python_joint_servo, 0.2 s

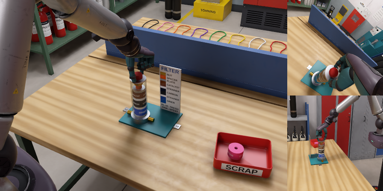R joints -1 30 10 99 0 15 -9, 602 110 204, -1 -1 -100, 96 29 -1, 25, tips 15 19 124, 15 75 125, 6 43 74, -10 40 66, -21 39 59. Torso joints 711. Base. Camera -23 -532 762, 58 57 -59, 68 -73 -5
arm.servo_j([-0.013, 0.519, 0.174, 1.733, -0.003, 0.269, -0.153])
arm.gripper.move(0.025)
arm.move_thumb(0.015, 0.019, 0.124)
arm.move_index(0.015, 0.075, 0.125)
arm.move_middle(0.006, 0.043, 0.074)
arm.move_ring(-0.010, 0.040, 0.066)
arm.move_little(-0.021, 0.039, 0.059)
torso.move(0.711)
base.move(0.000, 0.000, 0.000)

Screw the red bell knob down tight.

arm.servo_j([0.379, 0.648, 0.600, 1.636, 0.107, 0.438, -0.783])
arm.gripper.move(0.026)
arm.move_middle(0.007, 0.044, 0.074)
